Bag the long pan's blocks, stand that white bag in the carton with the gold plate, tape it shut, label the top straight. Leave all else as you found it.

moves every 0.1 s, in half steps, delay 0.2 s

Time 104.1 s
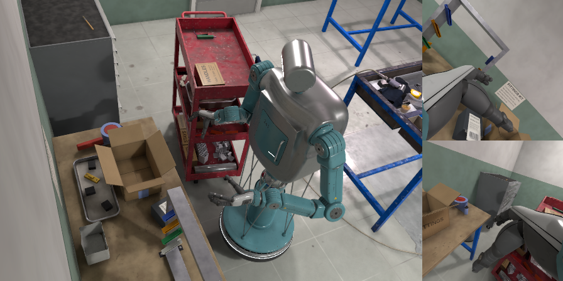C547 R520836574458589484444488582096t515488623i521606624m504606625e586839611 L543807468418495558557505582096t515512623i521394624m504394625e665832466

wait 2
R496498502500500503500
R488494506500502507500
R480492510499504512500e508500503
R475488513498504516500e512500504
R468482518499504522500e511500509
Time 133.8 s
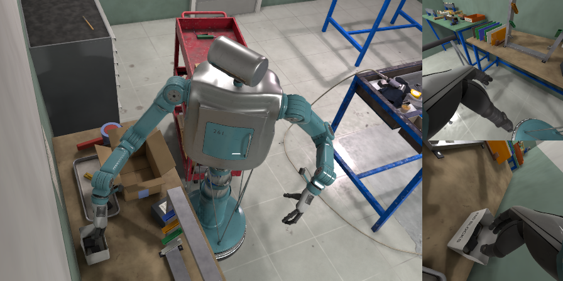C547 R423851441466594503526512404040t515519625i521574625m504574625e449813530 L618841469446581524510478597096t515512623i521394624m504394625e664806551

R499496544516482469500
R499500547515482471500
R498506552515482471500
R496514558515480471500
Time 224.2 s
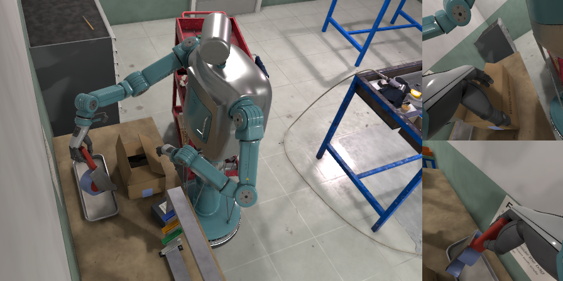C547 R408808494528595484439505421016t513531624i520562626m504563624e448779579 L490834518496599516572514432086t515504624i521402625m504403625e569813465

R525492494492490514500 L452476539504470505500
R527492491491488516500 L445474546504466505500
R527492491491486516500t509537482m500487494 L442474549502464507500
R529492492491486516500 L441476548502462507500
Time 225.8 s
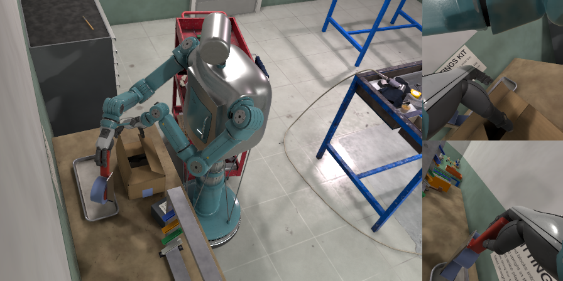C547 R428804486495593464477464410016t515530624i523561626m504562625e453797589 L443826546486599507598513514096t515512623i521398625m504394625e523816503

hold
Rt504538482i502476489m500492496
hold
Rt498537482i502475489m500496498
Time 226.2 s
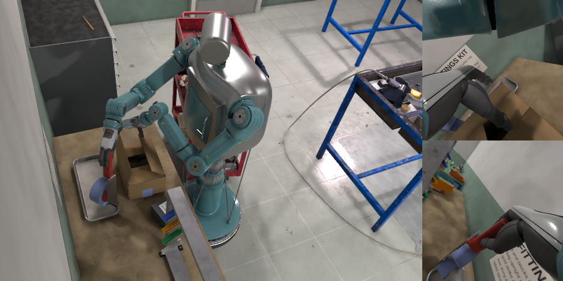C547 R430803485493592462482461410014t522530624i516561625m504558623e453798590 L442826546485599507598514515096t515512623i521398625m504394625e522816503

Ri499473487m501494497
L502498501
hold
hold
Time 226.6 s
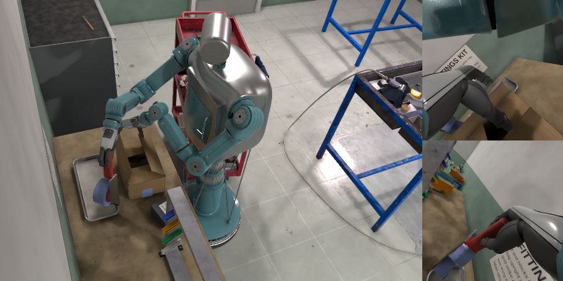C547 R430803486493592462482461410015t520531624i522562626m504560624e453798590 L442826546485599507598514515096t515512623i521398625m504394625e523816503

hold
Rt501537482i499474488m500491496 L500510500500500497500e498498493
R503498500 L502522501500502493500e497496488
R507496500499494502500 L503532502502502491500e495494481
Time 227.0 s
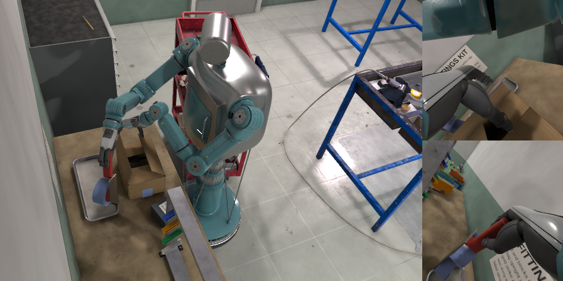C547 R430803486493592462482461410015t519531624i520562626m505561624e453797590 L442826546485599507598514515096t515512623i521398625m504394625e523816503

R516496499499488502500 L509536504503502490500e495492476
R526494499500480500500 L517536508501504488500e497494478
R534494498500472500500 L521534509501504488500i500496499e503500487
R538494499500468500500 L521538509502502491500i500496499e510506497
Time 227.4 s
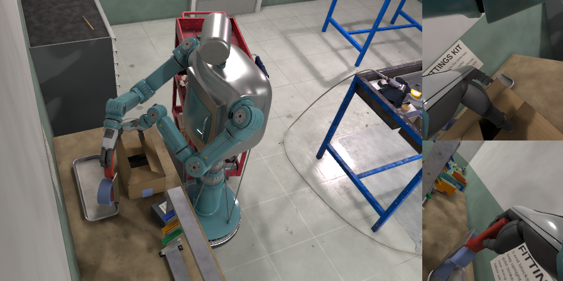C547 R432803485494592461486461409016t516531624i523561626m504563625e453797590 L444832546491599508599508514096t515512623i521398625m504394625e522815500

R540494500500466500500t504536483m500487495 L515542507500500493500i501496499
R541494499500466500500 L509544504499500494500
R542494497500468500500 L506544502
R547496498502468501500 L504540501498500499500i500502501
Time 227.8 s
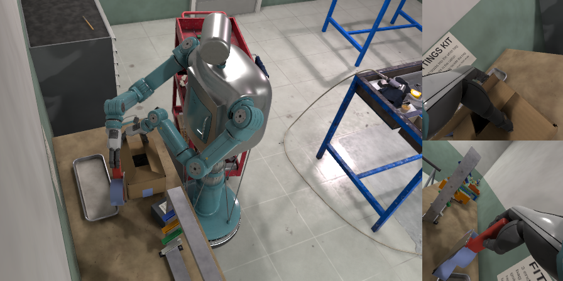C547 R440803485502592462507462408016t515531624i524561626m504563625e452795589 L448840548498600508599501512096t515512623i521392623m504394625e523815498

R554496499504468501500 L504536501497500498500i500503502
R563498500509470502500 L504526501i500504501m500504501
R570500504515474504500 Li500505502
R575502504518482506500 Lt500498501m500505502
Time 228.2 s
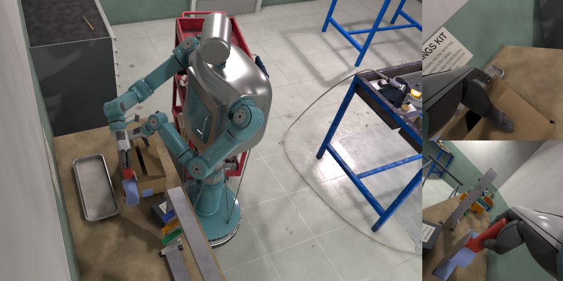C547 R451802485510593466529464411016t515531624i524561626m504563625e452793586 L448846548498600507599501512096t515513623i522391623m504391624e525817499

R574504506518492506500 L506514499i499505502m500505502
R561504506516498505500t505536483i496474487m501487494e496484489 Lm500506502
R544504506512500504500e486476495 Li499505502
R520500503506500502500e491482498 Lm500507502
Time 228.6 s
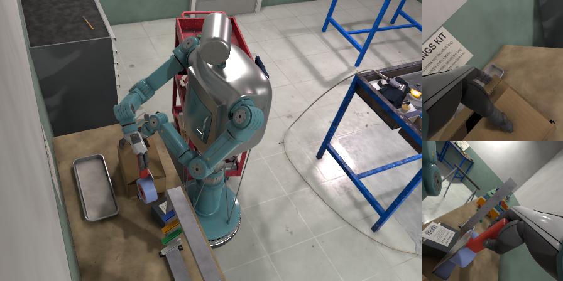C547 R466803486510597479543477413016t515531624i524561626m504563625e454791581 L448846549498600507599502512096t515513623i522393624m504391625e525817499

hold
Li500505502
Lm500507502
Lt500498501m500508502
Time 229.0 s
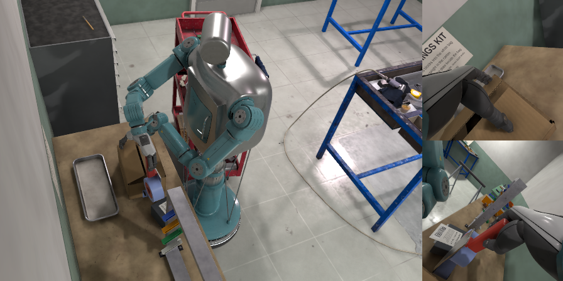C547 R472804487507599485543483411016t515531624i522561626m505563625e452788580 L448847549497600507599502512096t515513623i521393624m504392625e525817499

Lm500508501
Lt500497501i499505502
Lt500493502i500507501m500509500
L506514499t500488502i500512501m500513500
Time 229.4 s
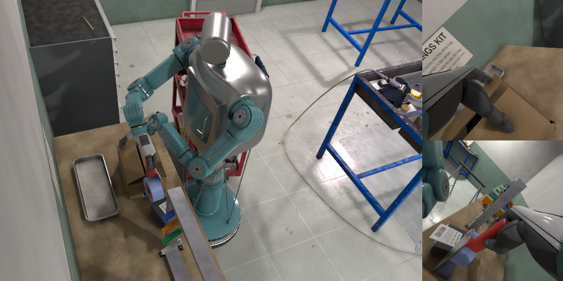C547 R472804487508599485543483411016t515531624i522561626m505563625e452788580 L448847549497600507599502512096t515513623i521395624m504392625e525817499

Li500515501
Rt506536483 Lt500487501i500515501m500514501
L506512499500500497500t500486501i500514501m500514501
Lt500486501i500514501m500513501
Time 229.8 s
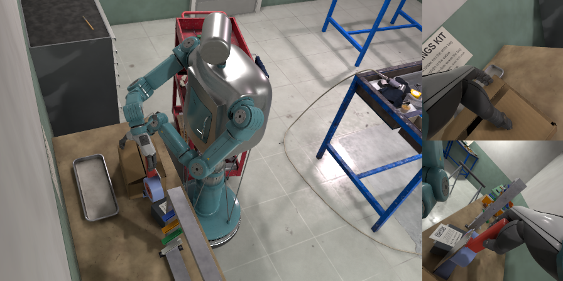C547 R472804487508599485543483411016t515531624i522561626m505563625e452788580 L448847549498600507599501512091t515507624i521403625m504398624e525817499

Lt500486500i500513500m500513500
Lt500486500i500512500m500512500
Lt500488500i500505500m500512500
L504512501t500494500i500505500m500512500
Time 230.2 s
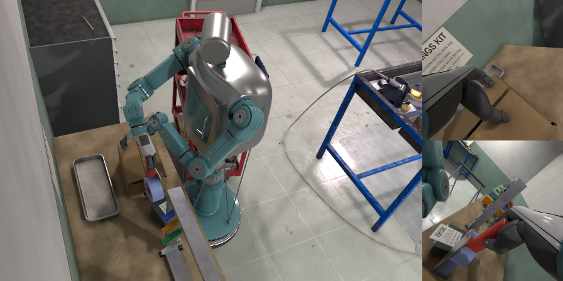C547 R472804487508599485543483411016t516531624i522561626m505563625e452788580 L448847548497600507599502512072t515497624i521413625m504406625e526817499

Lt500496500m500512500
Lt500496500
Lm500505500
Lt501496500m500505500
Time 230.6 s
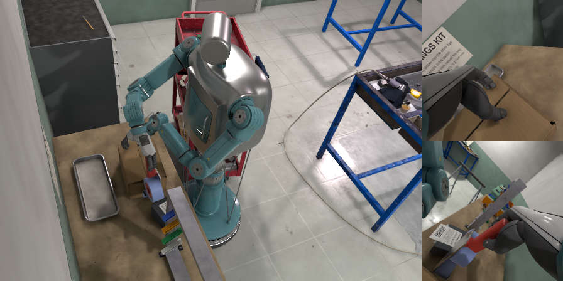C547 R472804487508599485543483411016t516531624i522561626m505563625e452788580 L448847549498600507599501512057t515490624i521421625m504414625e526817499

hold
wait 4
Lt500499500m500500501
Lt501484499i499510499m500505500
Lt503469494i499519496m500510498
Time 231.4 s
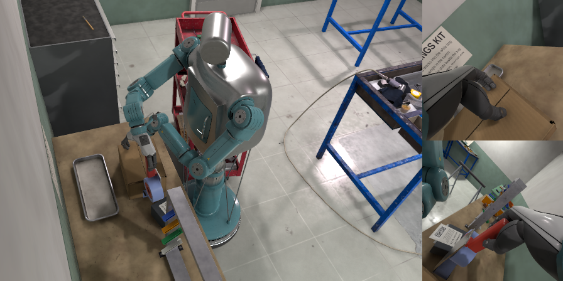C547 R472804487508599485543483411016t516531624i522561626m505563625e452788580 L448847549498600507599501512055t515488624i521421625m504416625e526817499

Lt504460488i499524494m500515497
L501508498t502476492i500512497m500515498
R500498503 Lt500499500i500498501m500506500
R499498504 L503506500t498516506i500490503m500499501
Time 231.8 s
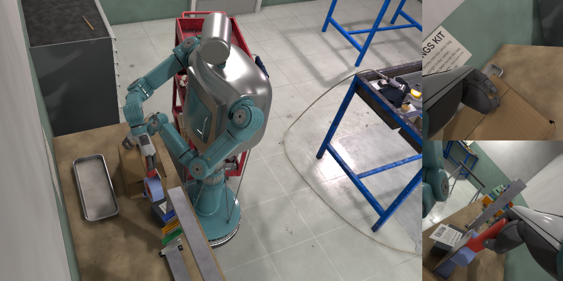C547 R472804487508599485543483411016t516531624i522561626m505563625e452788580 L448848549498600507599501512006t518455617i520443621m504426623e526817499

R497498508498502499500 L504506501t498519507i500489503m500495502
R496498512498504499500 Lt498520505i500490502m500494502
R496498512 L504506501t499517504i500491502m500494502
R495498514498502499500 L504506501t499514503i500494501
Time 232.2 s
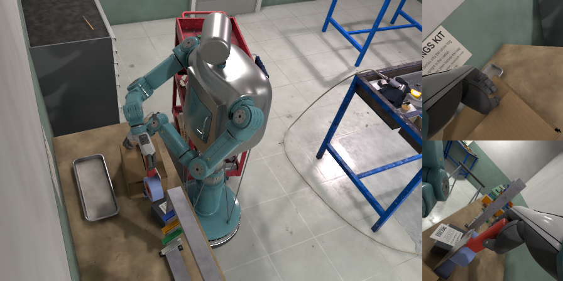C547 R472804488508598484542482411016t516531624i522561626m505563625e452788581 L449848549498600507599501512017t516463621i520433624m504428623e526817499

R495498514497504498500 L504506501t499512502i500496500
R496498515496504499500 L504506501i501497500m500497501
R496498515 L506506502t499509501
R495498514498502499500 L507508500i500498500
